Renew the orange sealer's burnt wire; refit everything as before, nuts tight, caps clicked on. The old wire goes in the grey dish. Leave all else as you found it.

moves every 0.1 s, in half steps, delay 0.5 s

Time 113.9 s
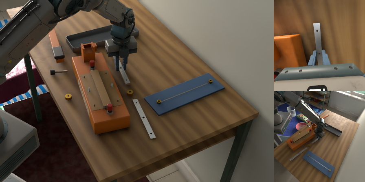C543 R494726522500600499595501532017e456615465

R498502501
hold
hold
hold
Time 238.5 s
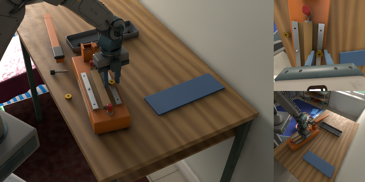C543 R487709483500600500569500572031e439592437

R497502503500520500500
R497502503500564500500
R497504503500606500500
R498504501500626500500
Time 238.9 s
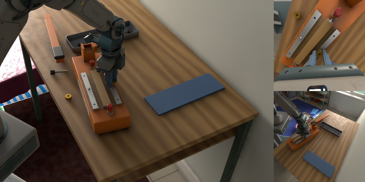C543 R487709483500600500543500590022e440593435

R498504501500628500500
R498504501500628500500
R497504503500628500500e496502520
R496504501500628500500
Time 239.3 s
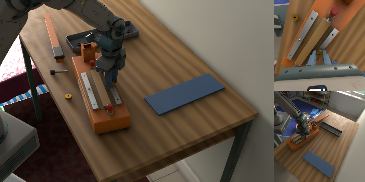C543 R487709483500600500566500575021e438592438

R496504501501626502500
R496504501501626502500
R496504501501628502500
R496504501501628502500
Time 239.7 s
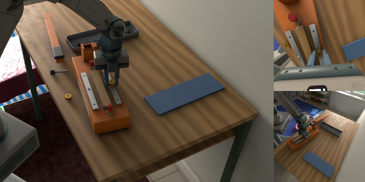C543 R487709483500600500600499495021e434591444

R496504501500628500500
R496504501502628499500
R496504501502628499500
R496504501503628500500
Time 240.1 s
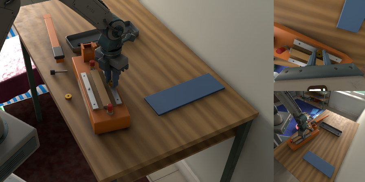C543 R487709483500600500550500413021e431590450

R497504503503628500500
R497504503503628500500e501508520
R497504503500626500500
R497504503502626499500
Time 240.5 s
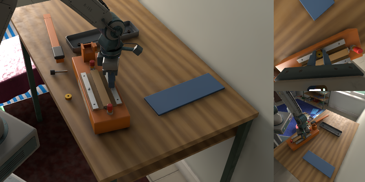C543 R487709483501600500474500403021e427590456

R497504503502620499500
R497504503500600500500
R497504503500570500500
R497504503500536500500
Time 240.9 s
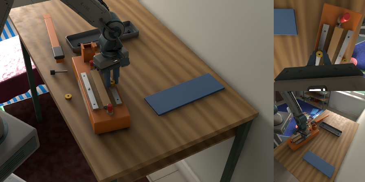C543 R487709483500600500408500460021e425591461

hold
hold
R497504503500498500510
hold
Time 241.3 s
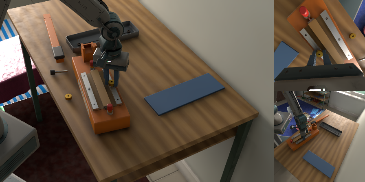C543 R487709483500600500408500539021e422592466

R498502501500496500500
R498500501500468500500
R498500501500430500500
R498502501500404500500
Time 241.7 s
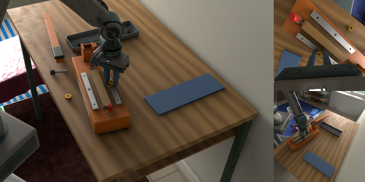C543 R487709483500600500410500544024e422592466

R498502501500396500500
R498502501499396498500
R498500501499398498500
R498502501500398500500
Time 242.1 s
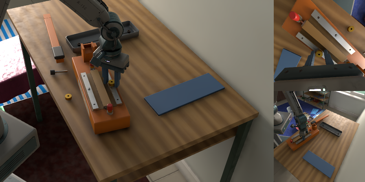C543 R487710483500600500405500530031e422591465

R498502501498398501500e530502471
R498502501498398501500
R497502503499398498500
R497502503500398500500
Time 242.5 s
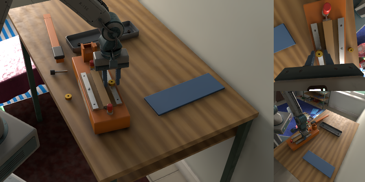C543 R487710483501600500412501452031e425591460

R497502503500398500500
R500502503500412500500
R498502501499430498500
R498502501499458498500
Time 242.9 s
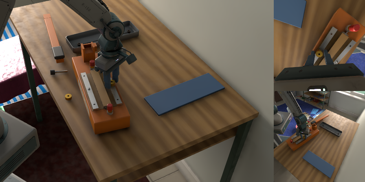C543 R487710483501600500465500406031e428590455

hold
hold
R498502501498502501469
hold
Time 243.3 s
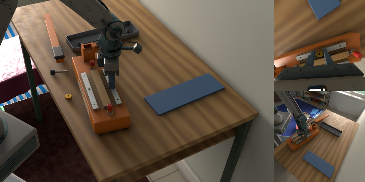C543 R487710483501600500526500404031e430590451

R498502501500500500500
hold
R497502503500502500500
R497502503500538500500
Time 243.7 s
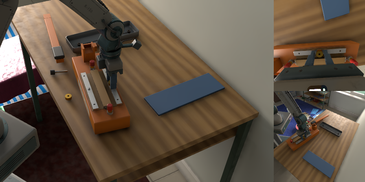C543 R487710483501600500534500406031e430590451

R497502503500582500500
R497502503500610500500
R498502501502616499500
R498502501502616499500
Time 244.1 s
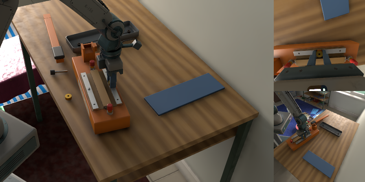C543 R487710483500600500531500405021e430590451

R498502501503616500500e500506516
R498502501502608499500
R498502501502598499500
R498502501502586499500
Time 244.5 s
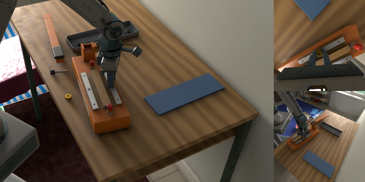C543 R487710483500600499468500405021e428590455

R498500501502576499500
R498500501502568499500
R498500501502564499500
R497500500502560499500
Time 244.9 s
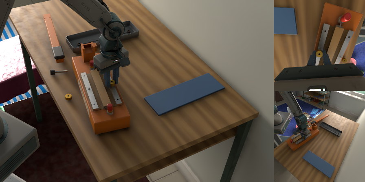C543 R487710483500600500412500453021e425591460

R497500500502560499500
R497500500500548500500
R497502500500482500500
hold
